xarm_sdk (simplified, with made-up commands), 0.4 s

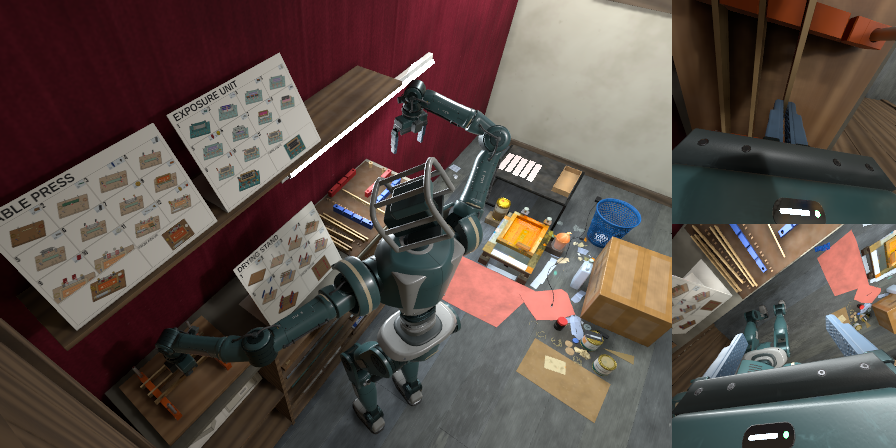R 372 -238 498, 0 0 -100, 0 -100 0, 110. L 232 752 71, 0 0 -100, -95 -31 0, 5. Base. Camera -529 635 1430, 57 -36 -74, -54 -84 -1
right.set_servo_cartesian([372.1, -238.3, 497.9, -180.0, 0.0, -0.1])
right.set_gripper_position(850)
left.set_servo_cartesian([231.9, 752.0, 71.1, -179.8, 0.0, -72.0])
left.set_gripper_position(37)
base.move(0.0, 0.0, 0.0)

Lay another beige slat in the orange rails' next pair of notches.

right.set_servo_cartesian([372.1, -238.1, 497.9, -180.0, 0.0, -0.1])
left.set_servo_cartesian([232.2, 751.7, 58.1, -179.8, -0.1, -71.9])
left.set_gripper_position(0)
base.move(0.0, -0.2, 0.0)
